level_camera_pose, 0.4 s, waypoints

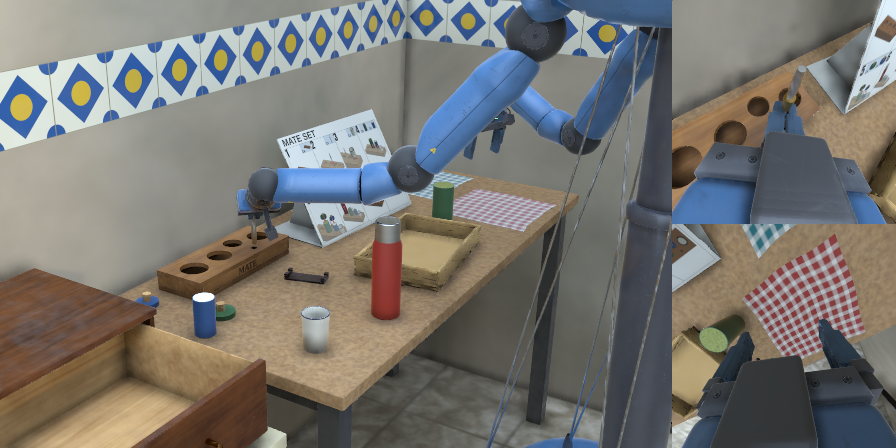R 415 687 2362, -10 99 14, 81 0 59, 94. L -194 723 1950, -20 57 80, 97 0 24, 7. Base. Camera 866, 0 36 93, 100 0 0
R604672841490599514581500559094 L452681738480557580597500524007 B500500500

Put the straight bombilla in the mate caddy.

L451682738480557580597500524000
